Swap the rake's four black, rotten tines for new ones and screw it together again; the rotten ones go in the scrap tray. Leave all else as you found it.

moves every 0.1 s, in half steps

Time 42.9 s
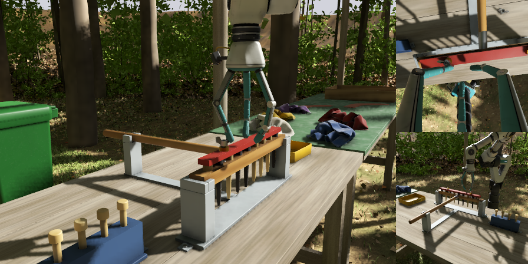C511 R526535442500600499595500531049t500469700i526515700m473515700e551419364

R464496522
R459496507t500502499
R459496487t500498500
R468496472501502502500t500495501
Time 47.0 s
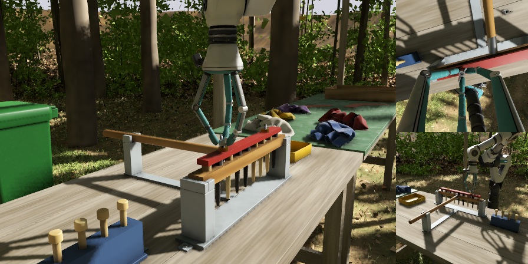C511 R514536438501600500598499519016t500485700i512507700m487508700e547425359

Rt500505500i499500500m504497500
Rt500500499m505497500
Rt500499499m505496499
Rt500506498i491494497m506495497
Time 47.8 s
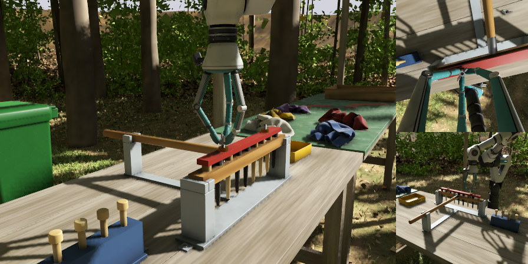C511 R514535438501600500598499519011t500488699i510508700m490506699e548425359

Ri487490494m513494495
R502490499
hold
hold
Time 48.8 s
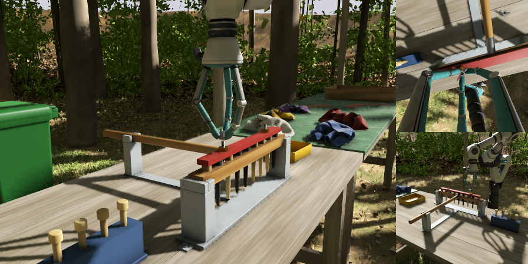C511 R514532438501600500598499517011t500488699i511507700m490506699e548425359

R511478556500524500500t500511496i486490494m512495495
R516498591500534500500
R521514622500544500500
R522526641500550500500
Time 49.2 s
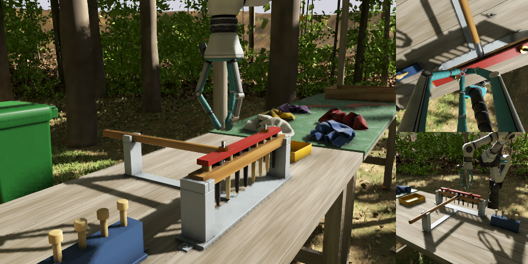C511 R516530450500600500600500501011t500488699i511507700m490506699e544424368

R524534651500554500500
R525540653501556502500
R524548651503556501500
R524562645503556501500
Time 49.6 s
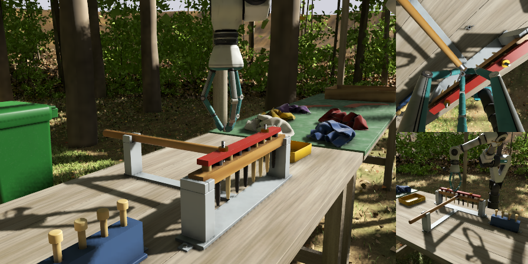C511 R518537474500600499596500472011t500488699i511507700m490506699e535430389

R523574638502556499500
R523586632502556499500m512495496
R523592627503556501500
R522596626503556501500
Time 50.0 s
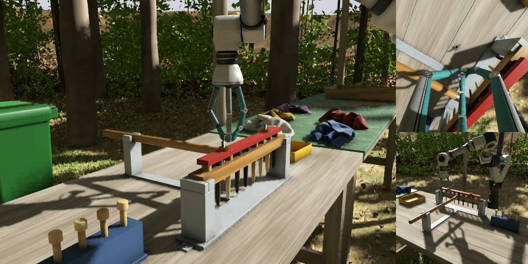C511 R521549495501600499583499445011t500488699i511507700m490506699e529442409

R523598623503556501500t500512496i483489493m514494495
R522602619503556501500t500513495i482488492m516493494
R519604609503554501500t500510497i485490494m512495496
R515600585503544501500t500511496i484489493m514494495
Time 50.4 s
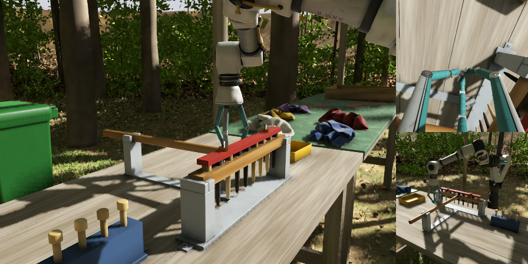C511 R524566514501600499563499423011t500489699i510508700m490507699e528456428

R511592556501532502500t500513496i482488492m516493494
R507570530501520502500t500514495i480487491m518492493
R505548511t500510497i486490494m513495496
R503524503
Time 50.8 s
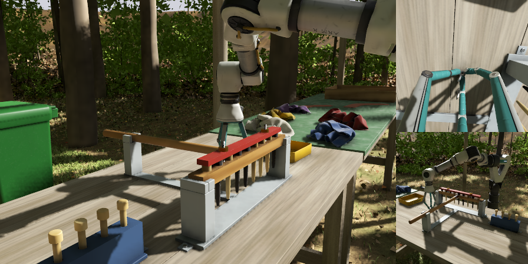C511 R525579521501600499552499414011t500489699i510508700m490507699e529465437

R504510498
R504502498i485490494
hold
hold
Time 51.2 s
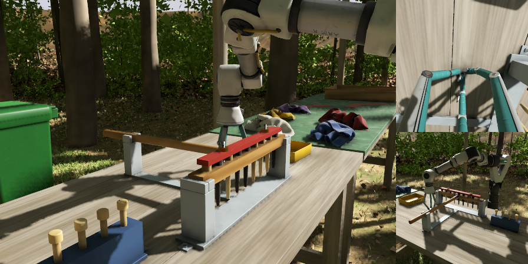C511 R525580522500600500551499414011t500489699i510508700m490507700e529466437

Rt500505499i492495497m507498498
Rt500501500i500500501m500500501
R503496497t500499500i501500500m499501500
Rt500499500i501501500m499501500
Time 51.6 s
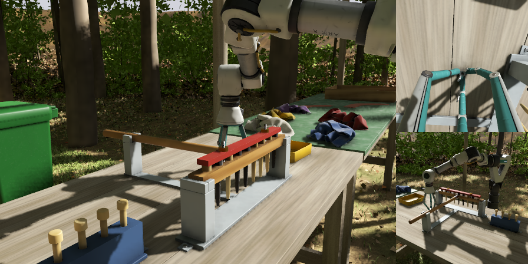C511 R525580522501600500551499414014t500487699i512509701m489508701e529466437

R504496498t500498499i502501499m498501499
R502492499t500497500i502501500m498501500
R502482499t500491500i508503499m492504499
R502472499t500491501i508503500m491504500
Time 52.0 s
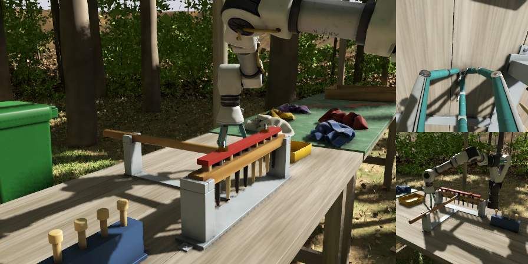C511 R525579522501600500551499414022t500483699i515510700m486509700e529466437

R504456498t500493500
R504448498t500497500
R503456497i501500500
hold
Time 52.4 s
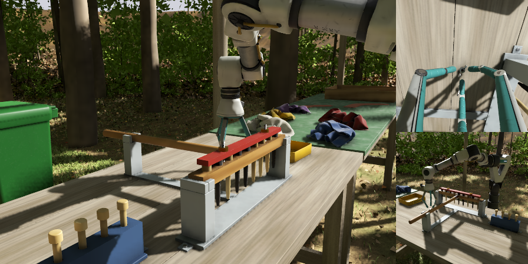C511 R526573522500600500551500414036t500476699i521513700m479512700e529462436

hold
hold
hold
R500478480500488500500t500502501i498499500m501499500
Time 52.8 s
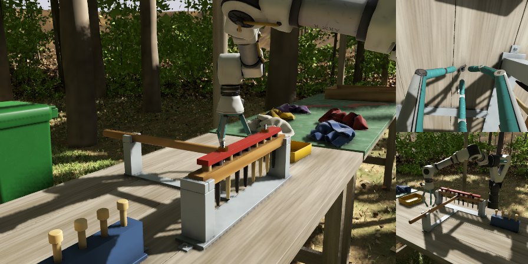C511 R526572521501600500551499414036t500476699i521513700m479512700e529462435

R498458460500476500500t500504499i494496498m506496498
R493434429501458502500t500502500i499499500m501499500
R490416402501446502500
R487404386500436500500
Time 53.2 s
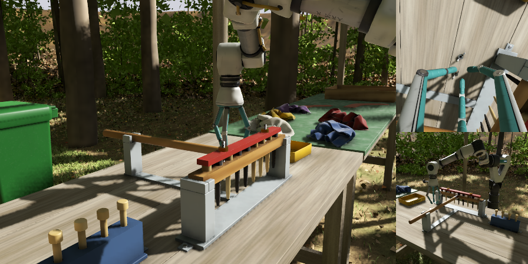C511 R524562511500600500568500427031t500478699i519511700m481511700e528454427

R488398378500432500500
R487396375499430498500
R489398374499430498500
R487402370499430498500e533420390
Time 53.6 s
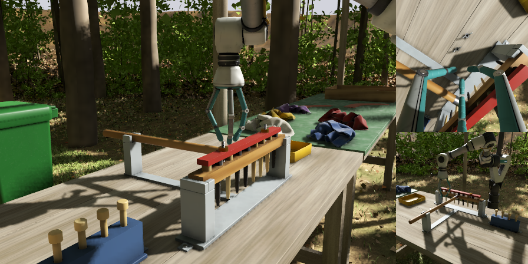C511 R521547492500600501590500457032t500478699i519511700m481511700e530440407

R485410367500430500500
R484424359498430501500
R484436352498430501500
R484448348497430499500
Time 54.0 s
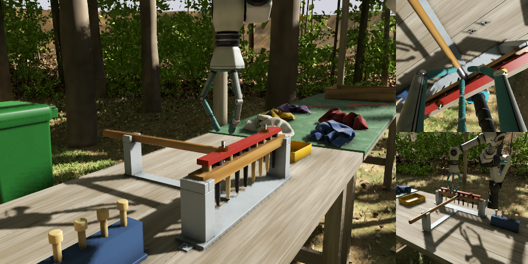C511 R518535470500600501600500494032t500478699i519511700m481511700e537428388

R483456346499430498500
R485462350499432498500
R485470356500436500500
R487486381498446501500
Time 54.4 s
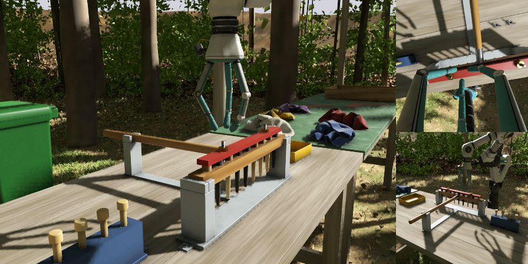C511 R515530447500600501595500530032t500478699i519511700m481511700e547421368

R492508412498460501500
R496532447497474499500
R499550472
R501552488
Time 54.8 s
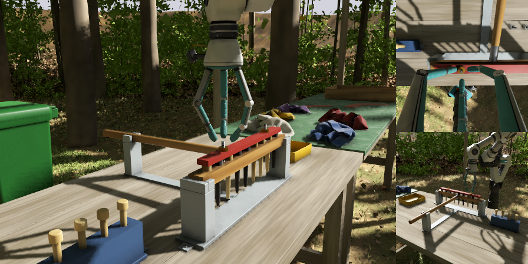C511 R514535438500600500590500543032t500478699i519511700m481511700e550421362

R503542497
R504526498
R504512498
hold
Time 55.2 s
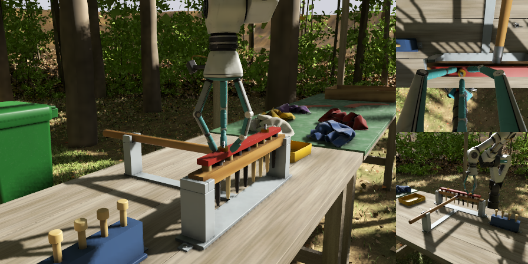C511 R514539438500600500590500544032t500478699i519511700m481511700e548422363

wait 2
Rt500505500i495497500m505497500
R501500497
Rt500505500m505497500
Rt500505500i495497500m505497500
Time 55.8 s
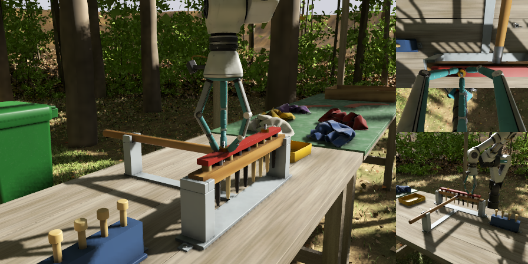C511 R514539438500600500590500544022t500483699i516509699m485508700e548423363

Rt500505500m505497500
Rt500505500i496497500m505497500
Rt500503499i497498499m504498498
Rt500507498i491495497m509495496
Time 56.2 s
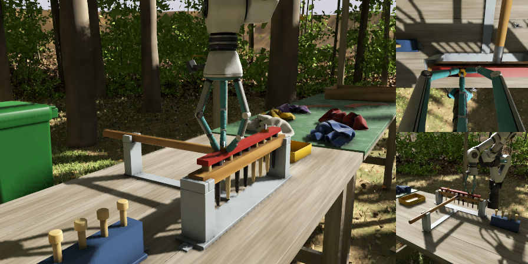C511 R514539438500600500590500544018t500485700i514509700m487508701e548423363

Rt500507497i490494496m510494495
hold
Ri491495497
Rm509495497
hold
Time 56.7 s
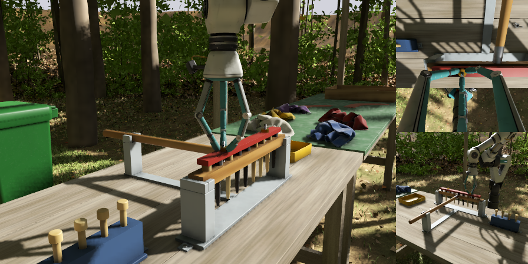C511 R514539438500600500590500544017t500486699i514508699m488507699e548423363

hold
R502484499
R502468499
R503452501
R504444505
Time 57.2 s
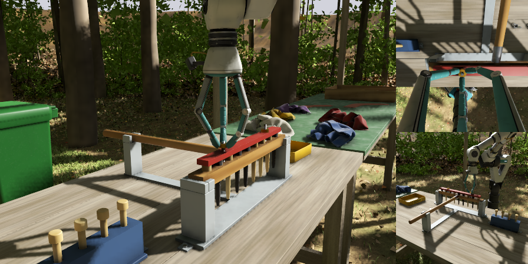C511 R514536438500600500590500544017t500486699i513508699m488507700e549422362

R503450527
R502462554
R500486594
R499506627
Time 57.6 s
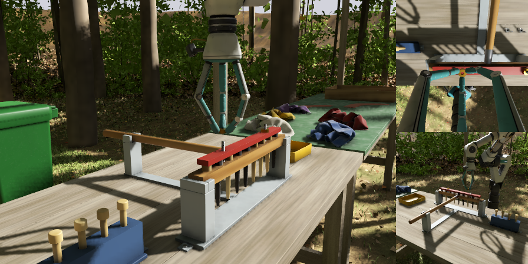C511 R514530444500600500590500544017t500486699i513508699m488507700e549420367

R499524653
R500536664
R501542668
R500546666
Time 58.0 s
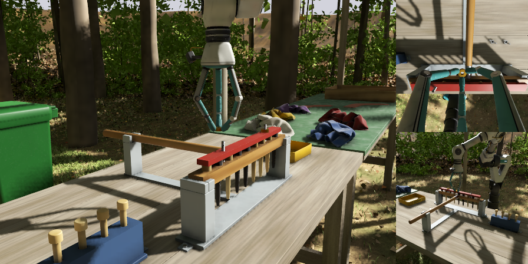C511 R513535469501600499590500544017t500486699i513508699m488507700e541423390

R501554661
R501564657
R502578650
R502588645
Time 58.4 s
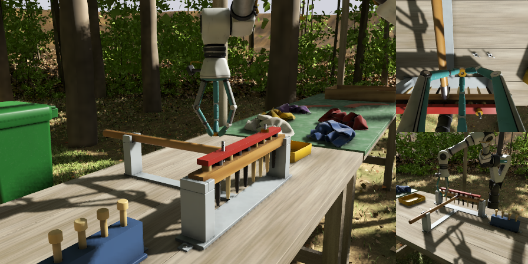C511 R513545494501600499590500544017t500486699i513508699m488507700e536432413

R503594641
R502598639
R500602635
R501606626
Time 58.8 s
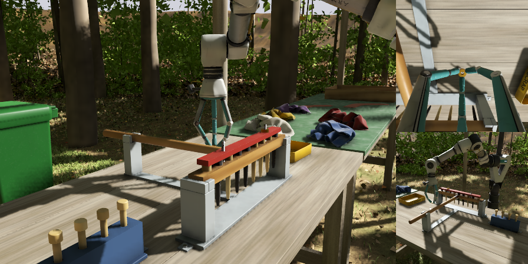C511 R512558513501600499590499544017t500486699i513508699m488507700e535447435

R503604601
R503598571
R503576538
R503554516
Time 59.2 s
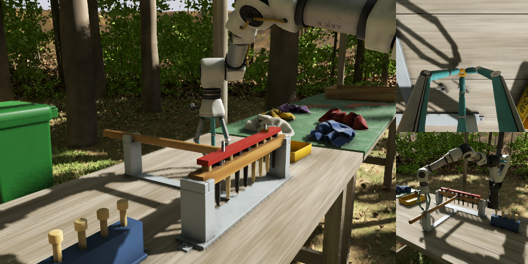C511 R512577530501600499590500544017t500486699i513508699m488507700e538462450

R503528503
hold
R503502497
hold
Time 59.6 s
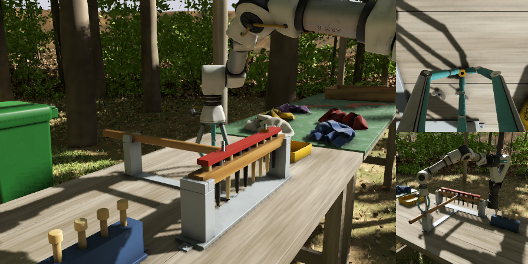C511 R512580531500600500590500543017t500486699i514508699m488507699e538464451

hold
Rt500503499i495497498m504497498
Rt500499500i500499500m500499500
Ri501500500m499500500
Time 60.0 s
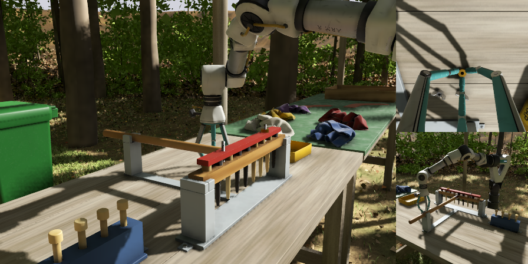C511 R512580531500600500590500544018t500485699i514508699m487507699e538464451

Rt500499500i502501500m498501500
Rt500498500i502502500
Rt500497500i503502500m497502500
Rt500493500i506503500m493504500
